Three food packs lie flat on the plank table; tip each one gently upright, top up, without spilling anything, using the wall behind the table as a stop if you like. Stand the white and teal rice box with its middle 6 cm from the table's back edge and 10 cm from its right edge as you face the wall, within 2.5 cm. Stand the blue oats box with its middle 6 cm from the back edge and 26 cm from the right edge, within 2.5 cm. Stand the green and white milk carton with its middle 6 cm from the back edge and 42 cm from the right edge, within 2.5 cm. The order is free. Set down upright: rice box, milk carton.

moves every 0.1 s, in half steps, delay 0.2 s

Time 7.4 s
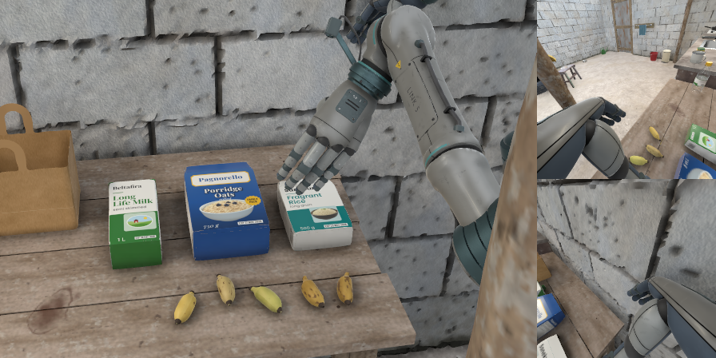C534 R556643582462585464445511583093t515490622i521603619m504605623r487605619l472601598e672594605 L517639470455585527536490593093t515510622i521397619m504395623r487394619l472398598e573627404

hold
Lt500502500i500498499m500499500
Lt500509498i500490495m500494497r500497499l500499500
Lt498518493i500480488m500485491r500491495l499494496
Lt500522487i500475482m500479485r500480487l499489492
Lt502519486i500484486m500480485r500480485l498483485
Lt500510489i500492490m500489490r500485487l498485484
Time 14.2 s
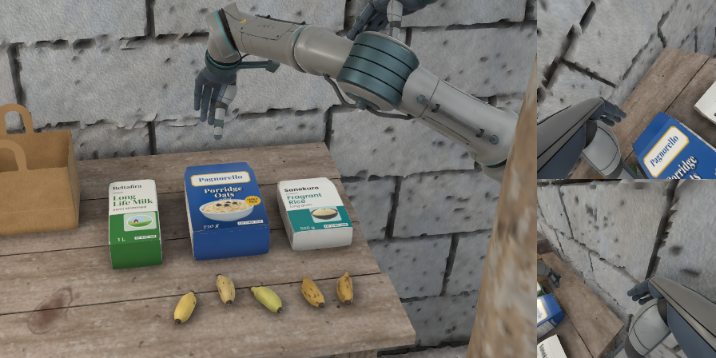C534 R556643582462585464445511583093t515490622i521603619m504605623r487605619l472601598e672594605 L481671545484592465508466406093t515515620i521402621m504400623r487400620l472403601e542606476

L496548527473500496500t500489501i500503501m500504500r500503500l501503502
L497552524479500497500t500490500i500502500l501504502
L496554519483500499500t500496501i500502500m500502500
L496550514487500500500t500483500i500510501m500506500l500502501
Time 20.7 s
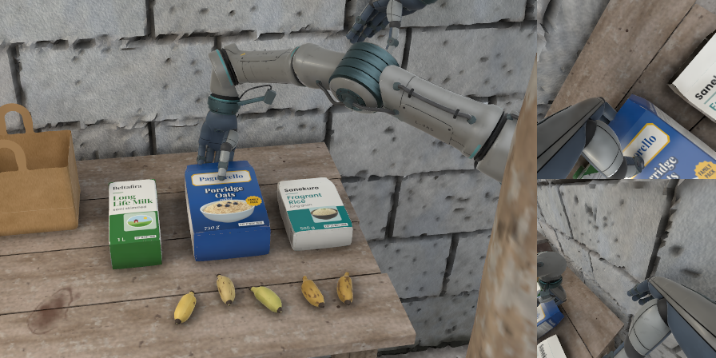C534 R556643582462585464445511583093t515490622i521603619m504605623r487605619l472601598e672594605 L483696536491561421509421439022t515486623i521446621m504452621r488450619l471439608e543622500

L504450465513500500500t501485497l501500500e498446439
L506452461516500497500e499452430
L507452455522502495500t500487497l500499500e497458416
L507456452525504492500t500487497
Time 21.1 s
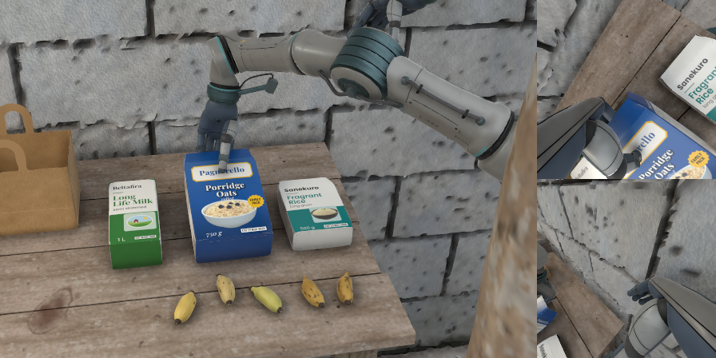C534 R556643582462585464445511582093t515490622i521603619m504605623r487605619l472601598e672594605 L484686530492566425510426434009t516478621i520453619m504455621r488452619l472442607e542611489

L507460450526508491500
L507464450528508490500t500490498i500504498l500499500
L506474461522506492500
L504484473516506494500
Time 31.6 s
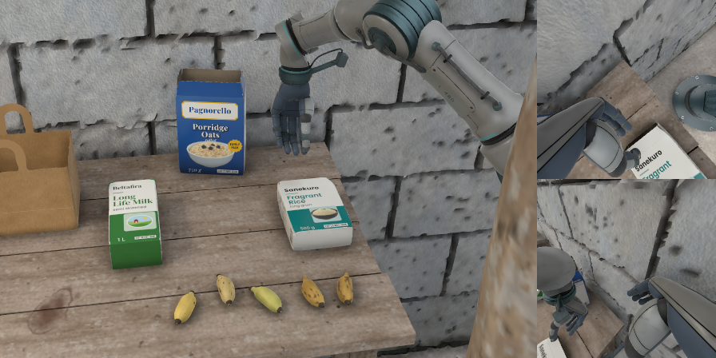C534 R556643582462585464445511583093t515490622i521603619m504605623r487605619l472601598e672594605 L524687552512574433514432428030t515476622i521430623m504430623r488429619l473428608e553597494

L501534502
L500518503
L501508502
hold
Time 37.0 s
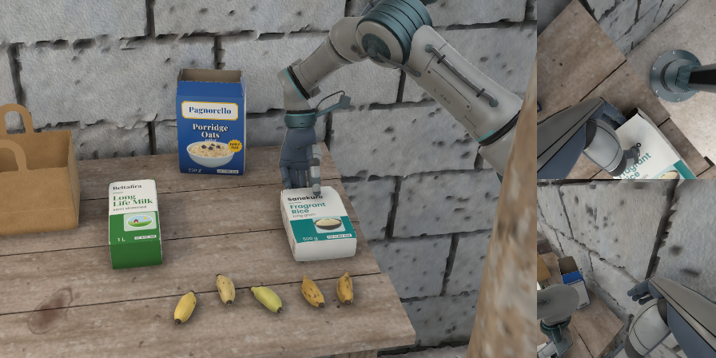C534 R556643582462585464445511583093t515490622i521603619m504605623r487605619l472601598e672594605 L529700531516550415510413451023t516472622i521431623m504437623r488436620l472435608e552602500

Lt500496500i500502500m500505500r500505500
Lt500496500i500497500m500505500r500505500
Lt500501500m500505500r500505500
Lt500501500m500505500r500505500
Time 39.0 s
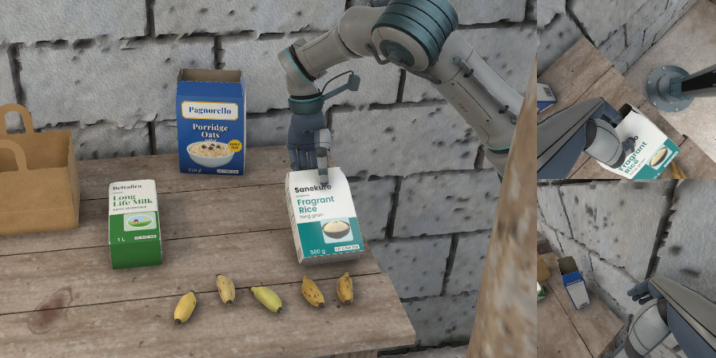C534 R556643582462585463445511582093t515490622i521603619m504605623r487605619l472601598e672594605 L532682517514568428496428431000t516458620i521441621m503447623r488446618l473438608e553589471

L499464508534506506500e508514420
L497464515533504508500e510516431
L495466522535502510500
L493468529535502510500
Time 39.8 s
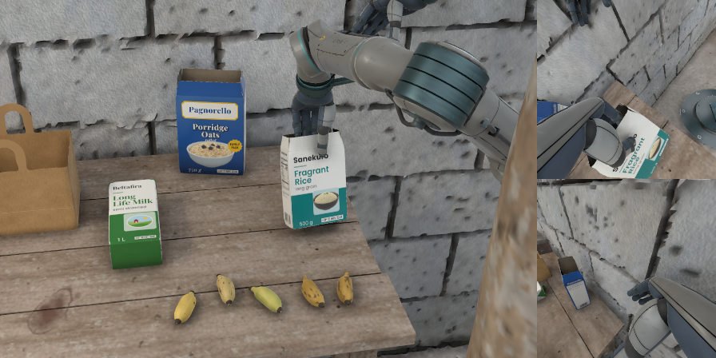C534 R556643581462585464445511583093t515490622i521603619m504605623r487605619l472601598e672594605 L530669525501596471494471404000t516458620i521440622m503449622r488446618l473437608e556595439

L483504582518502506500t499489495
L483502582518500506500
L483502582517500504500
L483504585517502504500
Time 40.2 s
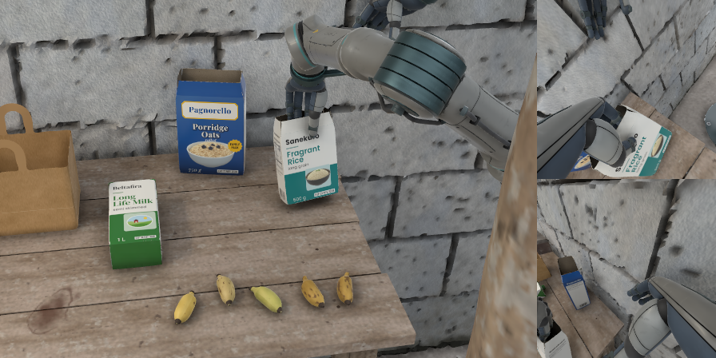C534 R556643582462585464445511583093t515490622i521603619m504605623r487605619l472601598e672594605 L526670543497599484494484401000t517458620i521442621m506449623r487445618l473436608e552595448

L482504581517502504500t497488495i500504499
L484504574517500504500
L489502564515500506500
L491502552512500505500
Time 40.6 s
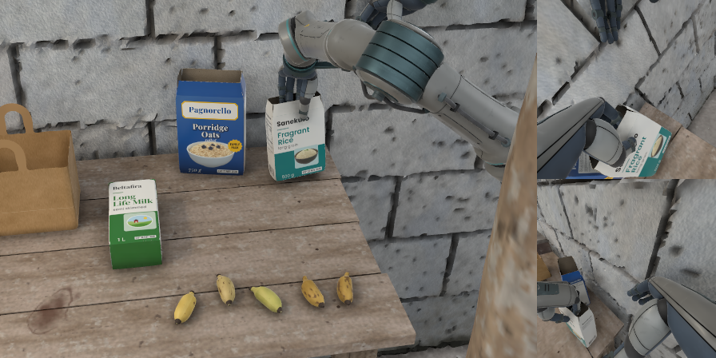C534 R556643582462585464445511583093t515490622i521603619m504605623r487605619l472601598e672594605 L522670561494600496493496400000t517458620i521442621m506449623r487445618l473436608e547597460

L491500539508500504500
L495500525506502500500
L498500513t496489495m499510494
hold
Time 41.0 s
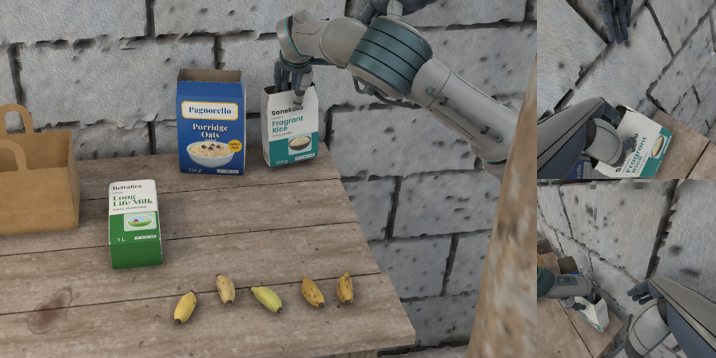C534 R556643582462585464445511583093t515490622i521603619m504605623r487605619l472601598e672594605 L520670572492600503493503400000t517458621i521441621m506449623r487445618l473436608e545599467

L500498500501500502500
hold
hold
hold
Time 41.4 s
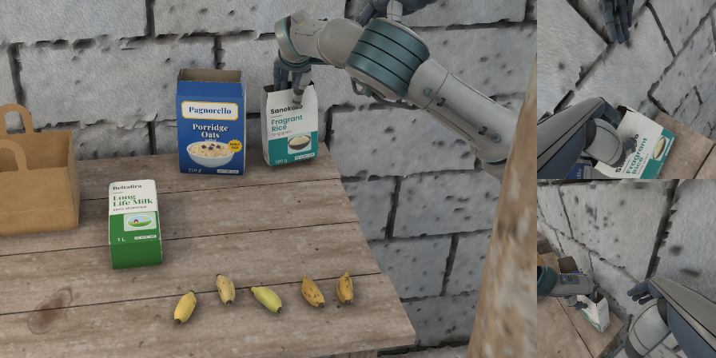C534 R556643582462585464445511583093t515490622i521603619m504605623r487605619l472601598e672594605 L520671573492600504492504400000t517459621i521442621m508449623r487445618l473436608e545600468

hold
hold
hold
Li499503499m497511494
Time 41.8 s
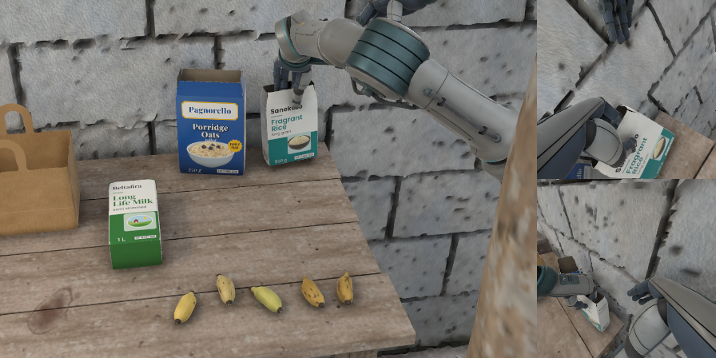C534 R556643582462585464445511583093t515490622i521603619m504605623r487605619l472601598e672594605 L520671573491600504492504400000t517459621i521442621m508449622r487445618l473436608e545600468

hold
hold
hold
hold
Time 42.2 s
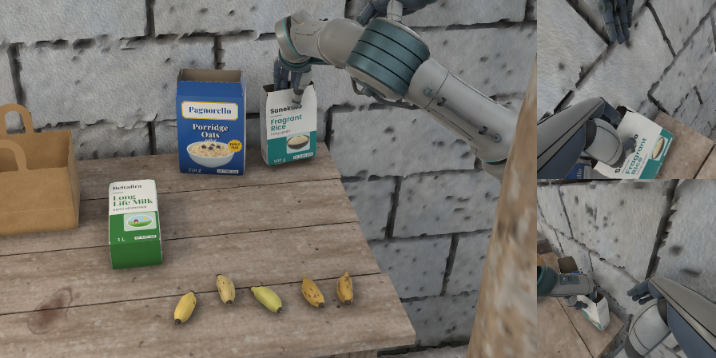C534 R556643582462585464445511583093t515490622i521603619m504605623r487605619l472601598e672594605 L520671573492600504492504400000t516459621i520442621m505450622r487445618l473436608e545600468

hold
hold
hold
hold
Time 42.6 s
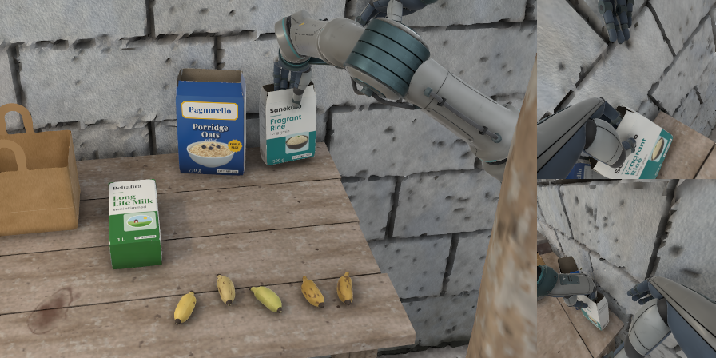C534 R556643582462585464445511583093t515490622i521603619m504605623r487605619l472601598e672594605 L520671573492600504492504400000t516459621i520442621m505450622r487445618l473436608e545600468

hold
hold
hold
hold
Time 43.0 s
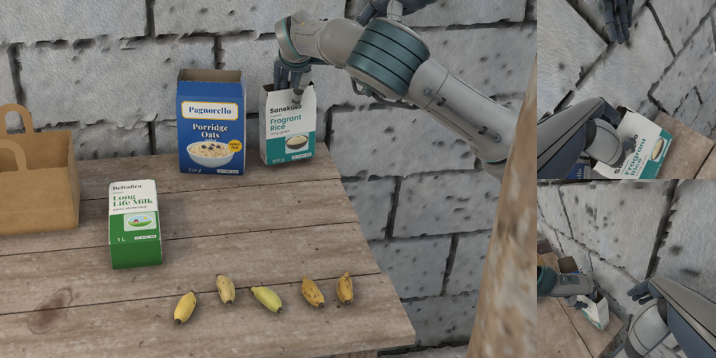C534 R556643582462585464445511583093t515490622i521603619m504605623r487605619l472601598e672594605 L520671573492600504492504400000t516459621i520442621m505450622r487445618l473436608e545600468

hold
hold
hold
Lt497489496
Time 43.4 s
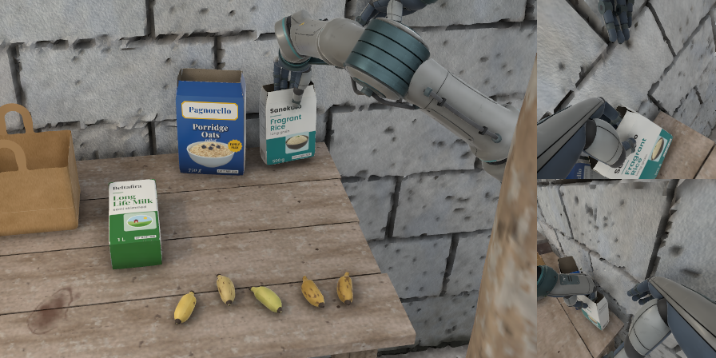C534 R556643582462585464445511583093t515490622i521603619m504605623r487605619l472601598e672594605 L520671573492600504492504400000t516459621i520442621m505450622r487445618l473436608e545600468

hold
hold
hold
hold
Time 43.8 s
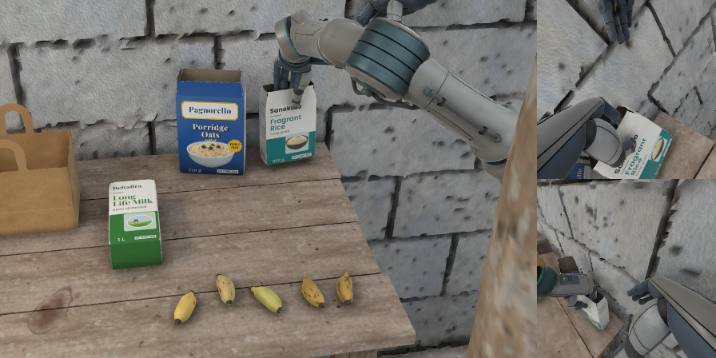C534 R556643582462585464445511583093t515490622i521603619m504605623r487605619l472601598e672594605 L520671573492600504492504400000t516459621i520442621m505450622r487445618l473436608e545600468

hold
hold
hold
hold
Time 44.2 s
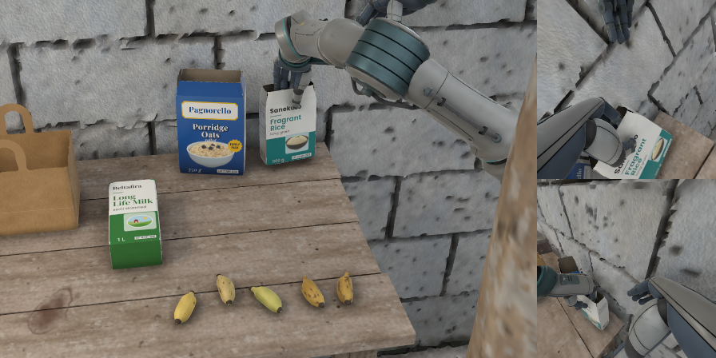C534 R556643582462585464445511583093t515490622i521603619m504605623r487605619l472601598e672594605 L520671573492600504492504400000t516459621i520442621m505450622r487445618l473436608e545600468

hold
hold
hold
hold
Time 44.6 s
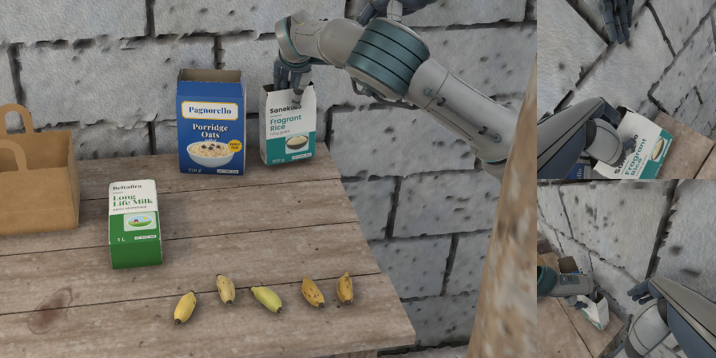C534 R556643582462585464445511583093t515490622i521603619m504605623r487605619l472601598e672594605 L520671573492600504492504400000t516459621i520442621m505450622r487445618l473436608e545600468

hold
hold
hold
hold
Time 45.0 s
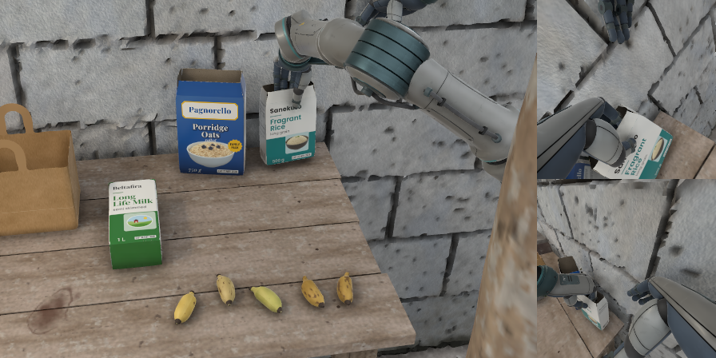C534 R556643582462585464445511583093t515490622i521603619m504605623r487605619l472601598e672594605 L520671573492600504492504400000t516459621i520442621m505450622r487445618l473436608e545600468

hold
hold
hold
hold
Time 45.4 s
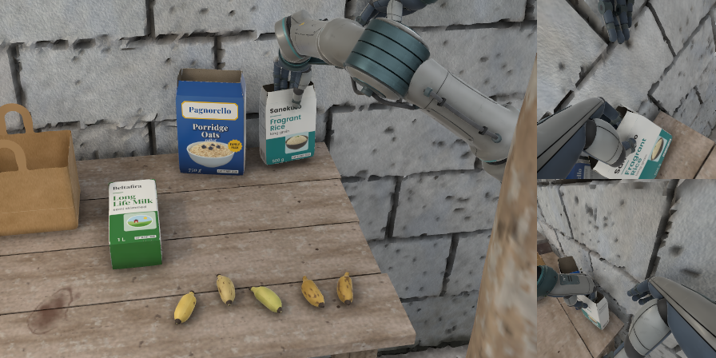C534 R556643582462585464445511583093t515490622i521603619m504605623r487605619l472601598e672594605 L520671573492600504492504400000t516459621i520442621m505450622r487445618l473436608e545600468

hold
hold
hold
hold
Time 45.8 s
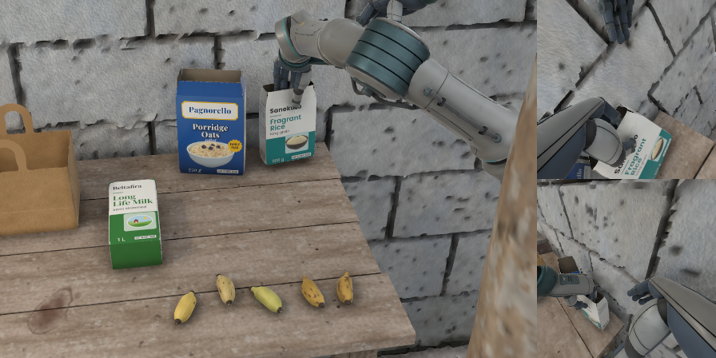C534 R556643582462585464445511583093t515490622i521603619m504605623r487605619l472601598e672594605 L520671573492600504492504400000t516459621i520442621m505450622r487445618l473436608e545600468

hold
hold
hold
hold
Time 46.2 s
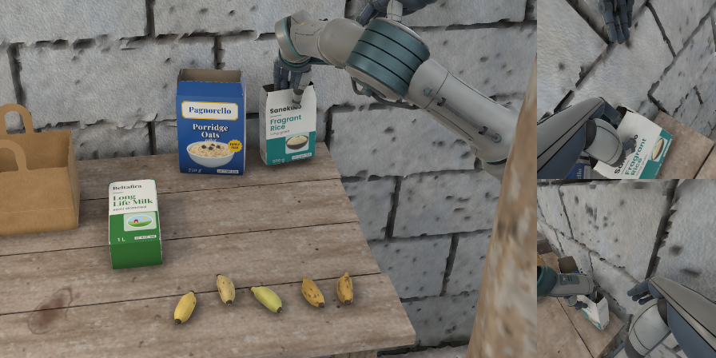C534 R556643582462585464445511583093t515490622i521603619m504605623r487605619l472601598e672594605 L520671573492600504492504400000t516459621i520442621m505450622r487445618l473436608e545600468

hold
hold
hold
hold
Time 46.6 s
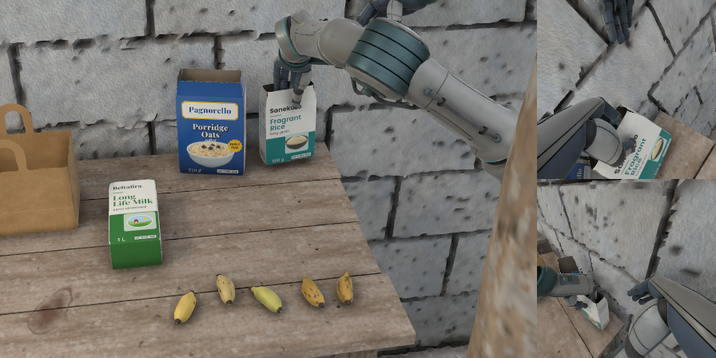C534 R556643582462585464445511583093t515490622i521603619m504605623r487605619l472601598e672594605 L520671573492600504492504400000t516459621i520442621m505450622r487445618l473436608e545600468

hold
hold
hold
hold
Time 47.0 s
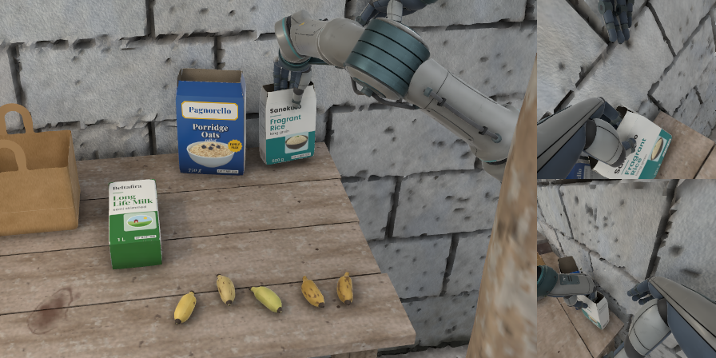C534 R556643582462585464445511583093t515490622i521603619m504605623r487605619l472601598e672594605 L520671573492600504492504400000t516459621i520442621m505450622r487445618l473436608e545600468

hold
hold
hold
hold
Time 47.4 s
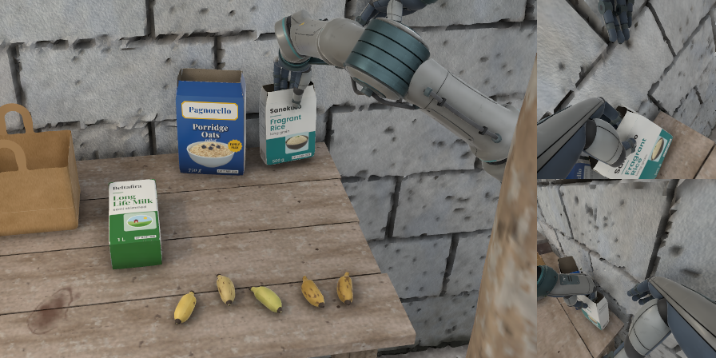C534 R556643582462585464445511583093t515490622i521603619m504605623r487605619l472601598e672594605 L520671573492600504492504400000t516459621i520442621m505450622r487445618l473436608e545600468

hold
hold
hold
hold
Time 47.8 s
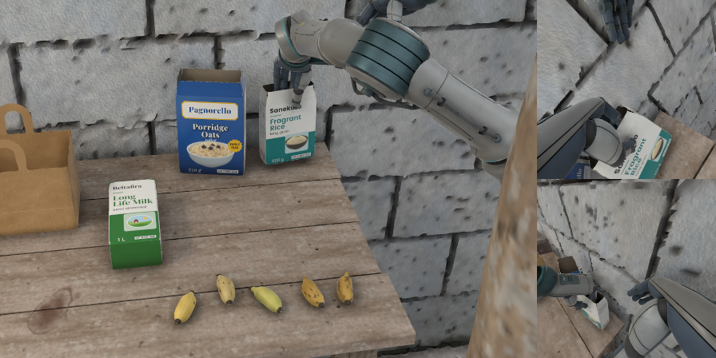C534 R556643582462585464445511583093t515490622i521603619m504605623r487605619l472601598e672594605 L520671573492600504492504400000t516459621i520442621m505450622r487445618l473436608e545600468

L501502502
L501504504
L500506506
L500504506
L500504506
